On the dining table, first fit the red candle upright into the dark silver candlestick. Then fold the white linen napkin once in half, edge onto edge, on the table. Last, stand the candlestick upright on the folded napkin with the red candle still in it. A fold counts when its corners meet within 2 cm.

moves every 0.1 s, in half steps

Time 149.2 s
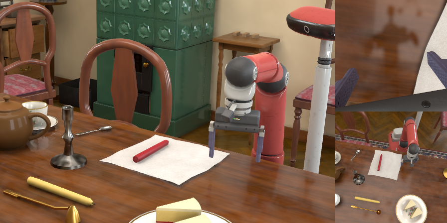C518 R552642590500600500402500519110e587606666

R499502503
R493502504
R485500509498502501493
R470500516494506501500
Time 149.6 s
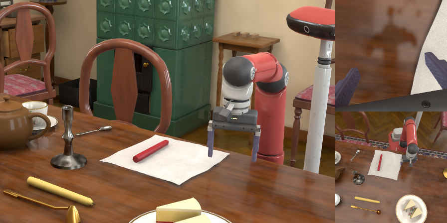C518 R549642591499600499402500521103e587606667

R453498524490508503491
R435498532489510505500
R422498540487514506491
R414498543484516505500
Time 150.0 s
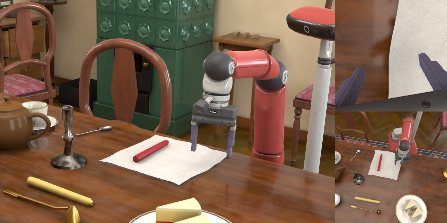C518 R535642598496599490404499530085e587606671

R414496543484514505492
R414496543487514506500
R412496544485516507491
R412498544485516507500
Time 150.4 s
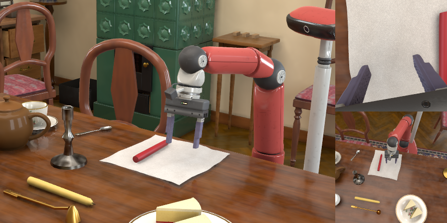C518 R515640607490597480409499541068e586606673

R412498544485516507492
R419496540487514506500
R432496534489512505500
R452498525491508505500
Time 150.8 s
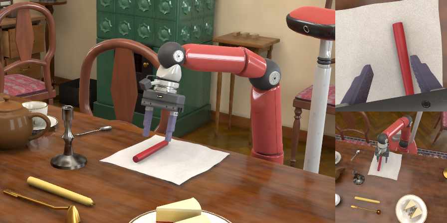C518 R499640615484595472413500549060e582606672

R468500517495506503500
R485500509
hold
R501502502498500501500
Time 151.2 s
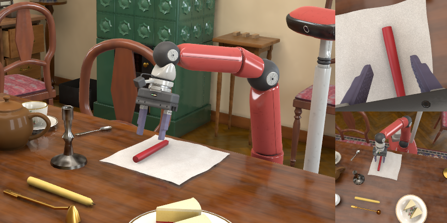C518 R496639617483594471414500551060e581606672

hold
R501500502500500500497
R500508500
R497520499500500500487
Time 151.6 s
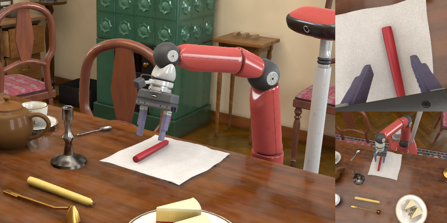C518 R496641617483594470414500551060e581606672

R497534499
R497546499501502502485
R499542498
R499528498500500500500
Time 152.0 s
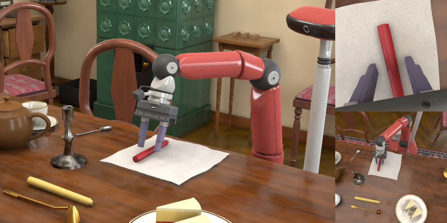C518 R495649616482594471414500552044e582606673

R500514500
R501506502
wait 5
R501502502
hold
hold
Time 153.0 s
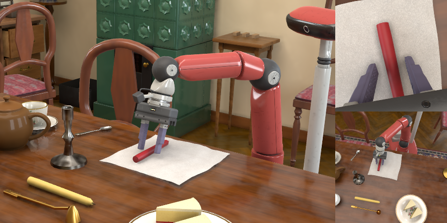C518 R495650616482594471414500551044e582606673

R500504500500500500490
R499508498
R499512498498500501460
R500510500498500501466
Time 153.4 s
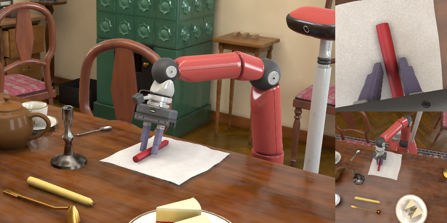C518 R495651616482594471414500551020e582606673

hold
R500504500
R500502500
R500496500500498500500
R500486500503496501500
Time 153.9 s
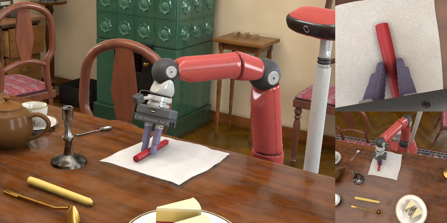C518 R495650616482594470414500551018e582606673

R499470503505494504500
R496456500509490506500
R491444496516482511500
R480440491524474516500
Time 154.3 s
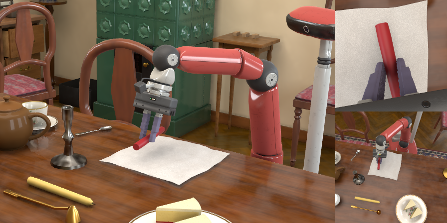C518 R493640615479595478409489540020e580607670

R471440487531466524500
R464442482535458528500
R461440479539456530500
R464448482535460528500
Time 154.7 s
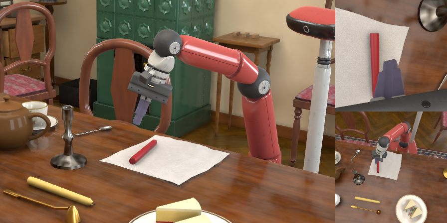C518 R485626611464593495407464505000e572610659

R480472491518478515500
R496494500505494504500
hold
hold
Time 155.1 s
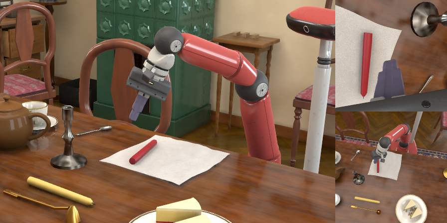C518 R483624611460592497408460497000e570611657

R506508506497504495500
R513516513493512488540
R520530525487522478540
R529540532481530469540
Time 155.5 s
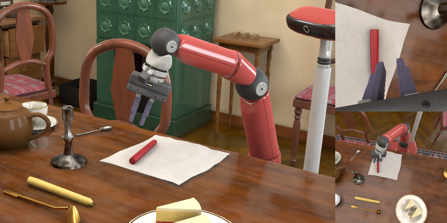C518 R487629614472596494405472511026e571610658

R532546537478534464540
R533544536478532464527
R526532527483524473500
R517520516491516482500
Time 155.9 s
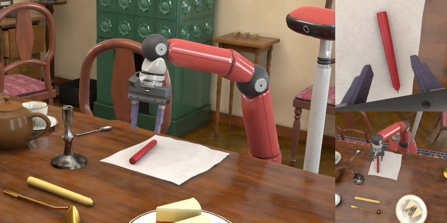C518 R492636620492598485406497533060e572609663

R509510506497506490500
R502504503
hold
hold
R499510498
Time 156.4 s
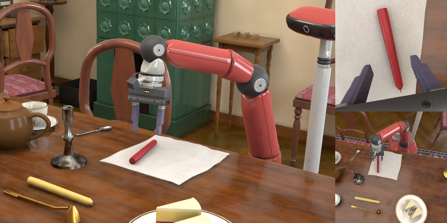C518 R493637621494599484406500535060e572609663

R499520494500500500493
R495534489
R494544487498502501488
R495546489
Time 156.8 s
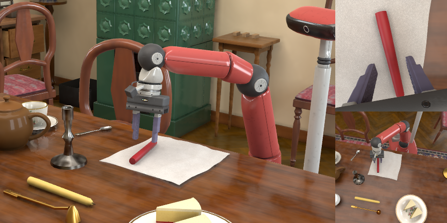C518 R492644618494598484406500535046e572609663

R499540494
R501528497
R500516500
hold
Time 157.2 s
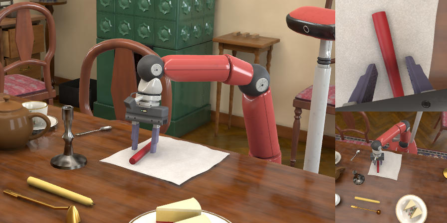C518 R491650617494598483407500536046e573609664

R501502502500500500497
R503502501500500500497
hold
hold
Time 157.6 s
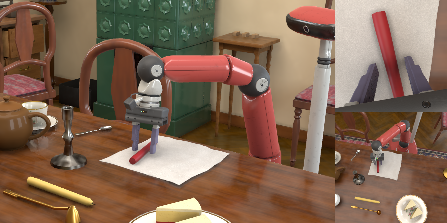C518 R491651617494598483407500536043e573609664

hold
R501504502500500500491
R501508502500498500460
R502508503500498500466
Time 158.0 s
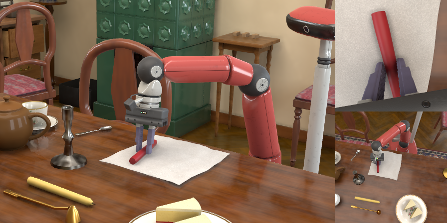C518 R491651617494598483406500535018e573609664

hold
hold
R500502500
R500494500
R501484502503498501500
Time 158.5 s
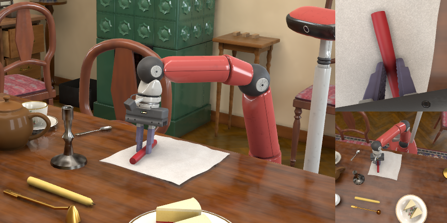C518 R491651617494598484406500535018e573609664

R499466503506494506500
R496450500511488510500
R490438495518480515500
R482432490525472522500
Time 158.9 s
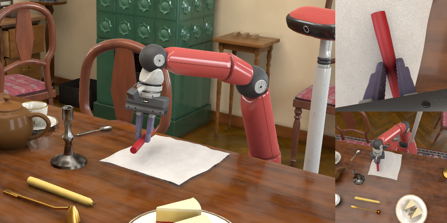C518 R490640617488599491404491525018e570610660

R475430485531462528500
R470430481536456532500
R466432479540454534500
R465428477541454536500
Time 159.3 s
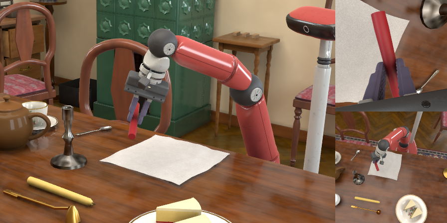C518 R483625613466593510406467489018e565614651

R467428476541452536500
R466428474542452538500
R465432472540452539500
R466440471539452537500
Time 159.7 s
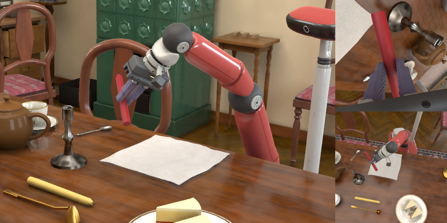C518 R476609606437575518430454446018e565616644

R466448471541452536500
R468456470541452536500
R470462469539452537500
R472464470538452536500
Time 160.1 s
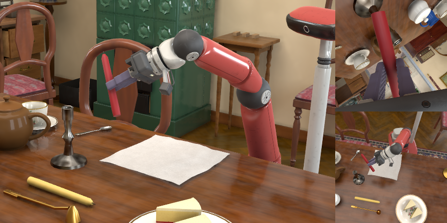C518 R468599600414550511468462413018e572613648

R474464469540452534500
R473464467538452536500
R478468467534456533500
R481474472531462528500
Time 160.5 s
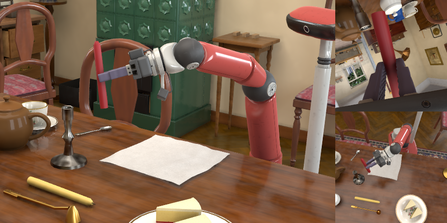C518 R463590592404526490507487401018e576610655

R487482482521472520500
R492490491513484513500
R498494497506492506500
hold
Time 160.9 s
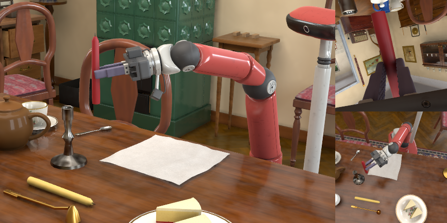C518 R461587589404517478522501403018e576609658

hold
hold
hold
R491504508
R479504515
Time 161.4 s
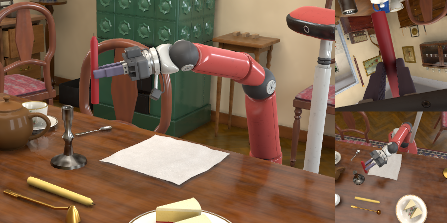C518 R459588590404518478522500403018e576609658

R462506526
R450506533498500501500
R441508538
R438510537
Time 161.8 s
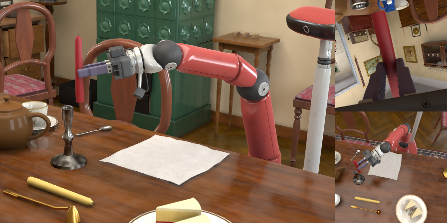C518 R448589597404517478522500403018e571610657

R450514533
R465518523
R482518513
R492514507
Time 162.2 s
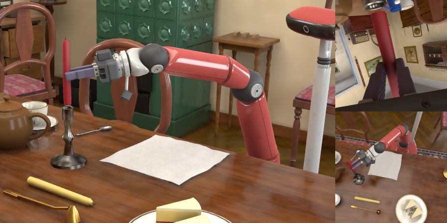C518 R440593601404517478523500403018e567611657

hold
R502502503
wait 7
R504502502
hold
